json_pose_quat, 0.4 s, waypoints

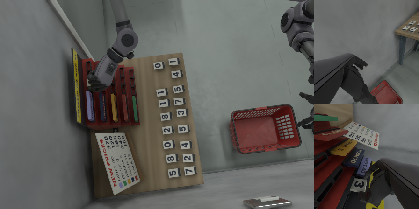R 338 -557 206, 23 -83 -50, 97 20 11, 21, tips 16 20 124, 22 68 126, 5 45 66, -12 42 58, -28 39 53. L 334 257 187, -17 -8 -98, -98 -10 18, 96, tips 15 12 123, 26 -105 124, 5 -106 125, -16 -106 122, -40 -102 103. Base. Camera 590 -263 1101, -22 -3 -98, -13 99 0
{"right": {"position": [0.338, -0.557, 0.206], "rotation": [0.415, 0.568, 0.655, -0.276], "gripper": 0.021, "thumb": [0.016, 0.020, 0.124], "index": [0.022, 0.068, 0.126], "middle": [0.005, 0.045, 0.066], "ring": [-0.012, 0.042, 0.058], "little": [-0.028, 0.039, 0.053]}, "left": {"position": [0.334, 0.257, 0.187], "rotation": [0.088, 0.741, -0.664, -0.036], "gripper": 0.096, "thumb": [0.015, 0.012, 0.123], "index": [0.026, -0.105, 0.124], "middle": [0.005, -0.106, 0.125], "ring": [-0.016, -0.106, 0.122], "little": [-0.040, -0.102, 0.103]}, "base": [0.000, 0.000, 0.000]}

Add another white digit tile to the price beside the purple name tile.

{"right": {"position": [0.337, -0.535, 0.208], "gripper": 0.030, "thumb": [0.016, 0.015, 0.124], "index": [0.023, 0.077, 0.126], "middle": [0.005, 0.044, 0.069], "ring": [-0.012, 0.041, 0.062], "little": [-0.028, 0.038, 0.056]}}
